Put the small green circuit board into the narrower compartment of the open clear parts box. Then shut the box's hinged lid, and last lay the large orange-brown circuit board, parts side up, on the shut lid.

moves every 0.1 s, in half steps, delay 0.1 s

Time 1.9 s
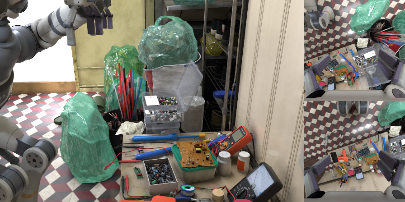C524 R457548462500600500528500596120e420517412 L450564566500600500529500596120e454530502

hold
Le493492496
L500500500e484480492
L500500500500500500460e476470490
L498508499498500499460e486484493
L499520497498498499460e505510498
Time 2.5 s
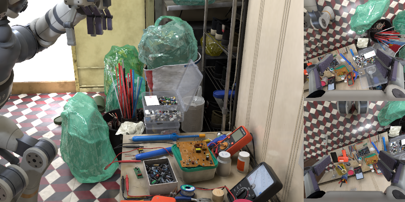C524 R456548462500600500528500596120e420517412 L450565566500600500529500596087e450526501

L500542496496496496475e526538502
L499568493492494494500e530544508
L498592490487494491500e527542509
L496606489486492488500
L495610488486492488500
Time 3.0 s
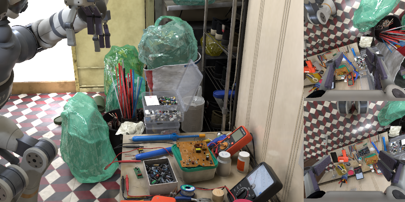C524 R457548462500600501528499596120e420517412 L450584564507599491525507597063e457536503

L495612488486492488500e523530520
L497614487485492490500e525530526
L497612487486490488500e530536535
Re504502502 L499610488487490489500e529548541
L501612489485492490500e532556545
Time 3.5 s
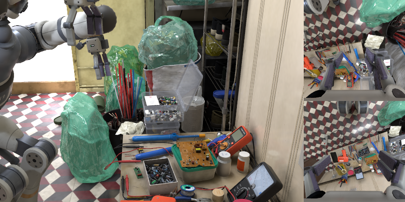C524 R457548462500600501528499596120e420517412 L449616560518596478518519597063e464545511

L503610486487490491500e524560545
L503610477487488489500e519564534
L511604468489486490500
L522598460491484491500
L541574444496480496500
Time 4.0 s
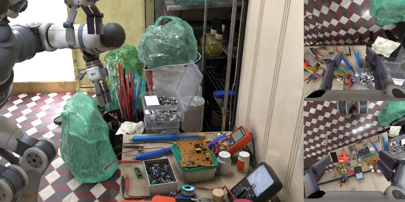C524 R456548462500600501528499596120e420517412 L451640554527592470510528595063e468560518

L560540429499476502500
L572516417503476504500e463424408
L578510414506476501500e457402430
L577510416507476499500e458404455
L576512417508476497500e461418470
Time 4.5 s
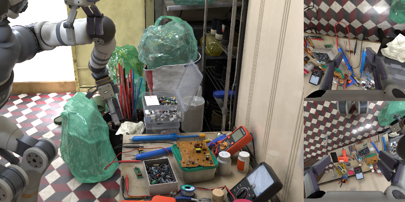C524 R457548462500600500528500596120e420517412 L470648532533592480487525596063e459545501

L574514414509478500500e468430489
L568514408510480503500e476440504
L555510402509486513500e487444522
L539506399510490525500e502456546
L526502401511496532500
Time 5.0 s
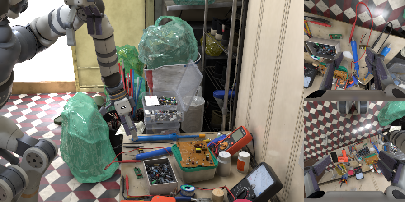C524 R456548462500600500528500596120e420517412 L484651510527596492472516595063e454530503

L519498407512500535500
L515510420508502533500
L509536436507502530500
L503564457505502522500
L498576481
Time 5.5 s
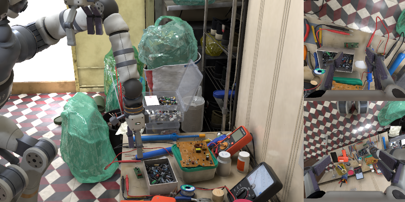C524 R457548462500600501528499596120e420517412 L488659490500600501470499595063e465541518

L497568496
L499552502
L499530502
L499512502
hold
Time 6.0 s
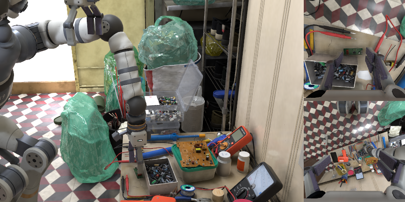C524 R457548462500600500528500596120e420517412 L487668490500600500471500596063e466551515

hold
L499502502
L501512503
L501524503
L502528501500498500500
L500526500
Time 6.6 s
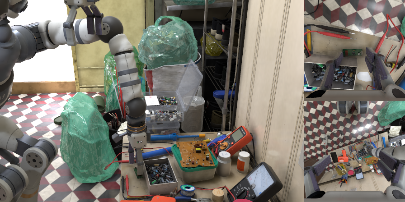C524 R457548462500600501528499596120e420517412 L487671491500600500471500596063e467554515

L500516500
hold
hold
L500500500500500500481
hold
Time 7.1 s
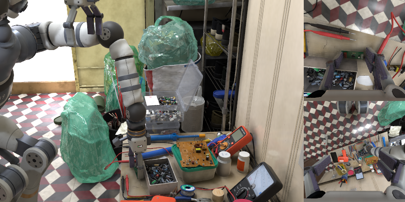C524 R457548462500600501528500596120e420517412 L487674491500600500470500595063e467556514

hold
hold
hold
hold
L500500500
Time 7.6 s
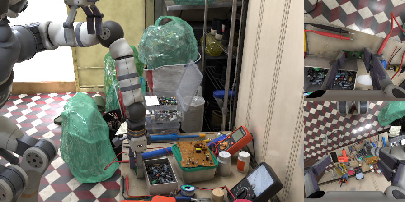C524 R457548462500600501528500596120e420517412 L487673491500600499470501595051e467556514

L500490500
L500474500502500501490
L501450498
L501432498
L500438500500500500500
L499456502
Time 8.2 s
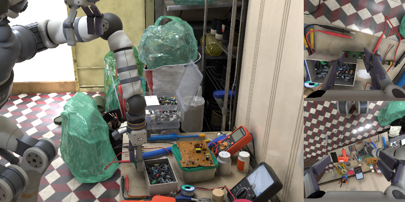C524 R456548462500600501528500596120e420517412 L488661490501600500470500595051e465545516

L499480502
hold
hold
hold
hold
L504496511500496500500
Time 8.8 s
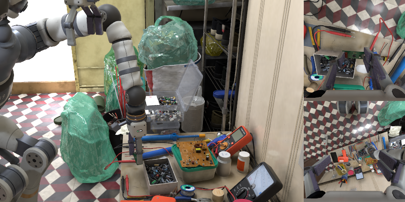C524 R457548462500600500528500596120e420517412 L487659491500600500470500595051e465543516

L506490523499490502500
L513482546496480503500
L519474565496470503500e505480567
L523468576498464504500e502478577
L524462579500462504500e496474567
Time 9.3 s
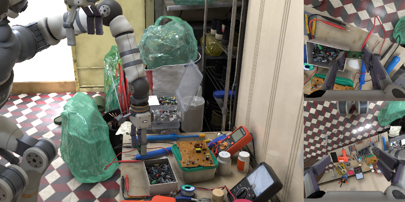C524 R457548462500600501528499596120e420517412 L492652505498600498449501586051e465539529

L523458576504462502500e489468555
L523456571504460500500e486468542
L522458564504462500500e486472538
L519460561500462500500
L518464558498462499500
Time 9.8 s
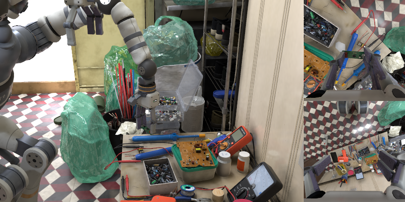C524 R456548462500600501528499596120e420517412 L497642522499600498423500564051e462531542

L517466555499462497500
L515468554503460499500e484486541
L515472554504462500500e483508581
L518482558504462500500e486528591
L522488564503460499500e484526577
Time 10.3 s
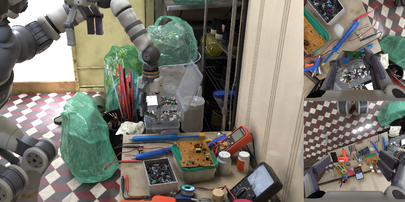C524 R457548462500600501528499596120e420517412 L501635535500600499407500538051e458531558

L521496566503460499500e489522550
L521498566503462499500e489514535
L520500568502462501500
L519504565500462500500
L517518560500466500500
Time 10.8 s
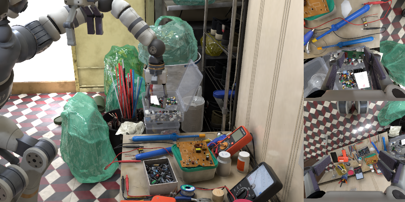C524 R457548462500600501528499596120e420517412 L506635554500600499400500500051e455535568

L515534550503472499500
L509546531503484499500
L505552513
L502542501
L499530497499500497511
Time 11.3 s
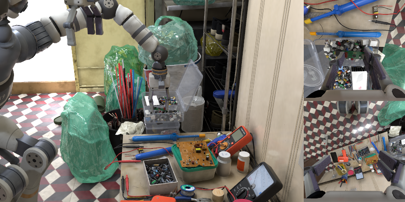C524 R457548462500600501528499596120e420517412 L508646559500600500400500491051e458543568

L501514498
L500506500500500500500
hold
hold
hold
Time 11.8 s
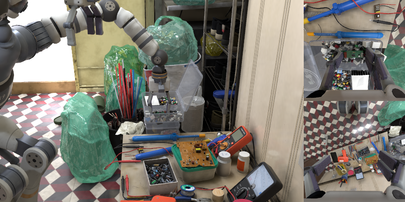C524 R457548462500600501528500596120e420517412 L508647559500600500400500491063e459544567

L500502500
hold
hold
hold
hold
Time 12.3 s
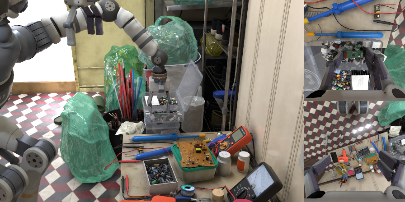C524 R457548462500600501528499596120e420517412 L508647559500600500400500491063e459544567

hold
hold
hold
hold
hold
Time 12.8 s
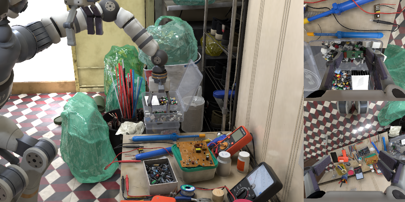C524 R457548462500600501528500596120e420517412 L508647559500600500400500491063e459544567

hold
hold
hold
hold
hold
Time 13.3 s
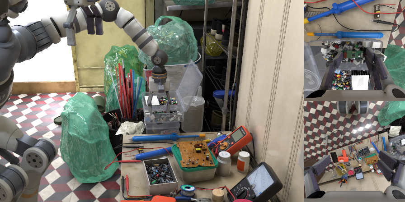C524 R457548462500600501528500596120e420517412 L508647559500600500400500491063e459544567

L500498500
L500488500
L502474501500500500480e488486512
L509450509500500496500
L515428519500500491500e470466530
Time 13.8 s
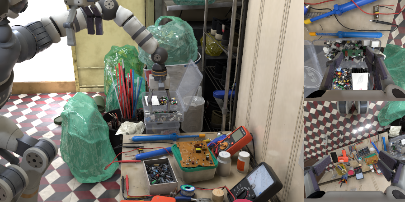C524 R457548462500600501528500596120e420517412 L509640560502600500400502491057e457541569

L528414529501500485500e449498573
L540410542502500479500e438540599
L549410555504498473500e441552587
L550408558504498473500e453540559
L547408554504498473500e465526539
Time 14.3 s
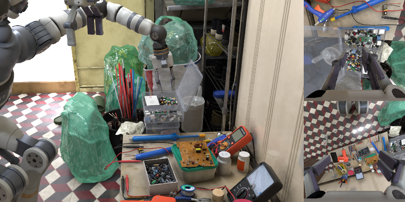C524 R457548462500600501528499596120e420517412 L519617571522598501403522491043e444546587

L549410555504500473500e473520527
L555414552504500473500e488520514
L565422550504500473500e499512502
L576446540504498473500e517512488
L581472526503498475500e531510477
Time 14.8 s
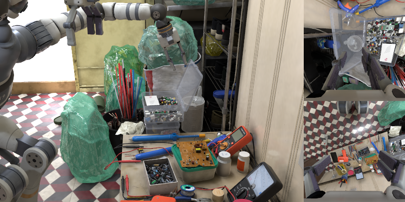C524 R456548462500600501528499596120e420517412 L533599582542591504410542491043e442550590

L567492513503500481500e529508477
L546500507502500487500e522506482
L523502503
hold
hold
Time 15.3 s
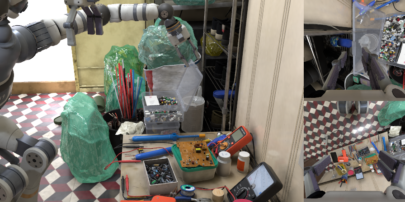C524 R457548462500600501528499596120e420517412 L543598584549587505414550491043e447551586

hold
hold
hold
hold
hold
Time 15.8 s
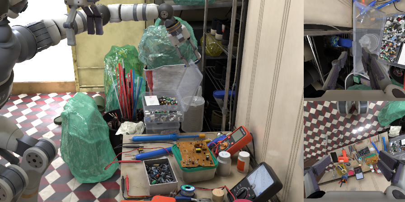C524 R457548462500600501528500596120e420517412 L543598584550587505414550491043e447551586

L506510501
L513522502
L517538502501500498500
L509544500
L474526498
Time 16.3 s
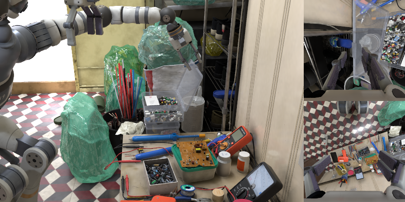C524 R457548462500600501528499596120e420517412 L545605584550586505414550491043e449553584

L434502494
L411492490e422520568
L405502489e421534561
L406512492
L410520493
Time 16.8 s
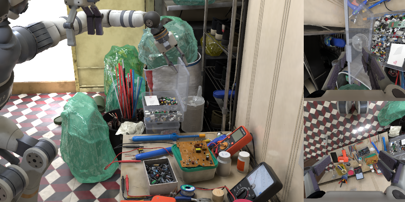C524 R457548462500600501528499596120e420518412 L523606582551586506415552492043e431559598

L412530492
L415540492e435528528
L421548492e438522523
L426556492
L436564495
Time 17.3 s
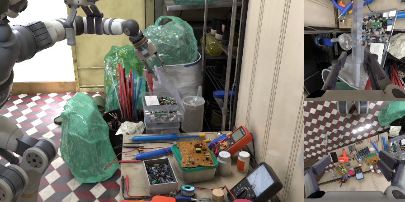C524 R456548462500600500528500596120e420517412 L505616580551586505415551492043e414566605

L446564496
L457564497
L466562497
L473554496
L479548498
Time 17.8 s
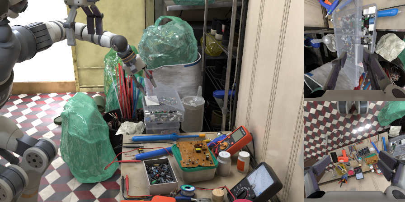C524 R457548462500600501528499596120e420517412 L495631579551586505414551492043e406569606

L483538498
L483532498
L481526497
L481522497
L483520498
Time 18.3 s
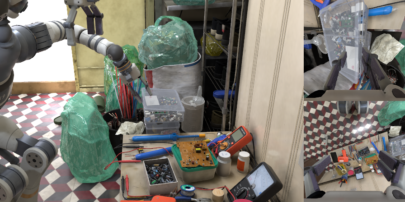C524 R457548462500600501528499596120e420517412 L490640579551586505414551491043e404570606

L487522498
L492524498
L497522501
L497520501
L499518502
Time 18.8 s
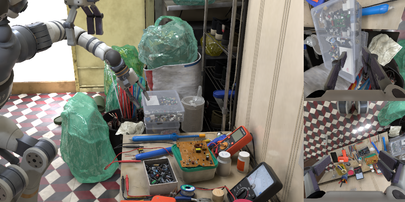C524 R456548462500600501528499596120e420517412 L488644579551586505415552492043e404570606

hold
L499516502
hold
hold
hold
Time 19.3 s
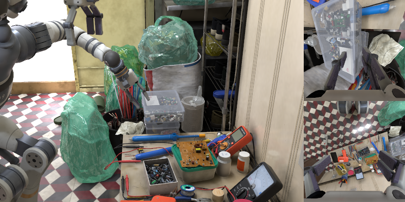C524 R456548462500600501528499596120e420517412 L488644579553585505415553492043e404570606

hold
hold
hold
hold
hold
